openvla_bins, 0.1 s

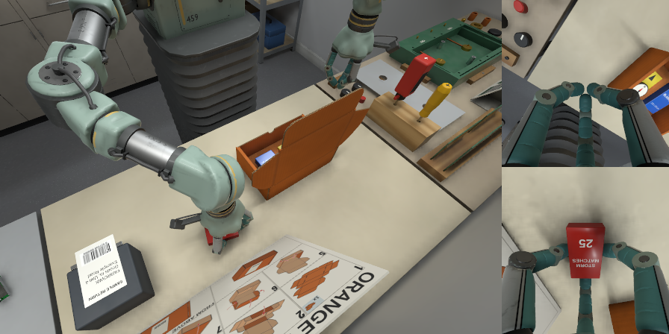R -59 152 571, -1 55 84, 21 -82 54, 46, tips 0 -31 146, 27 16 146, -27 16 146. L 249 -242 666, -1 55 84, 24 81 -53, 6, tips 0 11 147, 9 -5 147, -9 -5 147. Base. Camera 578, 1 -55 -84

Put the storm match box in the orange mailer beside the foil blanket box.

128 125 125 128 128 128 55 128 128 128 128 128 128 128 128 128 128 128 128 128 128 128 11 128 128 128 128 128 128 128 128 128 128 128 128
